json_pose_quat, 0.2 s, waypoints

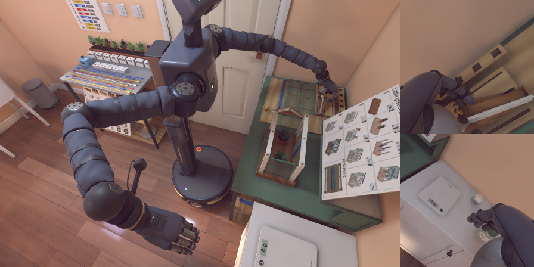R 161 -620 358, 0 0 -100, 100 0 0, 96, tips 15 -12 123, 21 106 124, 4 106 125, -13 107 122, -28 104 102. L 734 327 74, 0 0 -100, -99 11 0, 37, tips 15 -21 124, 23 -73 125, 6 -73 125, -10 -40 66, -22 -40 59. Base. Camera 299 -697 913, -22 57 -79, 96 27 -8
{"right": {"position": [0.161, -0.620, 0.358], "rotation": [0.001, -0.706, -0.708, 0.001], "gripper": 0.096, "thumb": [0.015, -0.012, 0.123], "index": [0.021, 0.106, 0.124], "middle": [0.004, 0.106, 0.125], "ring": [-0.013, 0.107, 0.122], "little": [-0.028, 0.104, 0.102]}, "left": {"position": [0.734, 0.327, 0.074], "rotation": [0.001, 0.667, -0.745, -0.002], "gripper": 0.037, "thumb": [0.015, -0.021, 0.124], "index": [0.023, -0.073, 0.125], "middle": [0.006, -0.073, 0.125], "ring": [-0.010, -0.040, 0.066], "little": [-0.022, -0.040, 0.059]}, "base": [0.000, 0.000, 0.000]}

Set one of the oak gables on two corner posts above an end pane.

{"left": {"position": [0.734, 0.326, 0.068], "rotation": [0.000, 0.667, -0.745, -0.001], "little": [-0.022, -0.040, 0.060]}}
